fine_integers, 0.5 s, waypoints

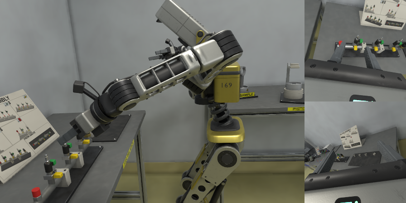R 351 -305 348, 77 63 -7, 58 -74 -34, 110. L 362 628 225, 84 -2 -55, -3 -100 0, 50. Base. Camera -28 1153 472, 26 -93 -27, -96 -25 -7
35142,-30509,34819,-18779,-3182,-15412,11000,36152,62767,22482,27514,-416,14872,4993,0,0,0

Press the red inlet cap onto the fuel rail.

done
